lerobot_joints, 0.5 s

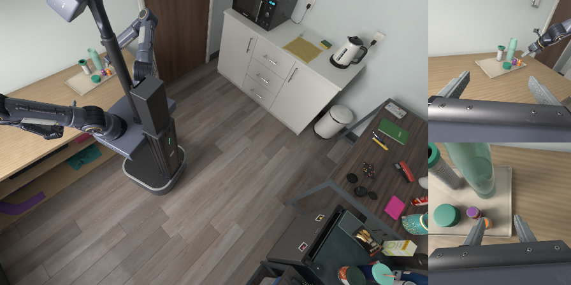R joints 56 51 48 113 61 -37 74, 523 -320 90, 55 -4 -84, -7 -100 0, 54. L joints 44 29 -1 141 86 64 1, 361 174 222, 64 -74 -20, -75 -66 8, 110. Torso joints 541. Base. Camera -665 452 1186, 15 -46 -88, -88 -47 10
{"right_j1.pos": 56.2, "right_j2.pos": 51.2, "right_j3.pos": 48.0, "right_j4.pos": 112.7, "right_j5.pos": 60.9, "right_j6.pos": -37.2, "right_j7.pos": 73.6, "right_grip.pos": 49, "left_j1.pos": 43.6, "left_j2.pos": 29.4, "left_j3.pos": -0.5, "left_j4.pos": 140.7, "left_j5.pos": 86.4, "left_j6.pos": 64.1, "left_j7.pos": 1.2, "left_grip.pos": 100, "t1.pos": 540.8, "forward.pos": 0.0, "left.pos": 0.0, "turn_left.pos": 0.0}

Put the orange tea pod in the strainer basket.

{"right_j1.pos": 55.1, "right_j2.pos": 45.8, "right_j3.pos": 42.8, "right_j4.pos": 111.7, "right_j5.pos": 79.7, "right_j6.pos": -20.9, "right_j7.pos": 42.0, "right_grip.pos": 49, "left_j1.pos": 43.6, "left_j2.pos": 29.3, "left_j3.pos": -0.5, "left_j4.pos": 140.7, "left_j5.pos": 86.4, "left_j6.pos": 64.0, "left_j7.pos": 1.3, "left_grip.pos": 100, "t1.pos": 540.6, "forward.pos": -0.1, "left.pos": 0.1, "turn_left.pos": 0.0}
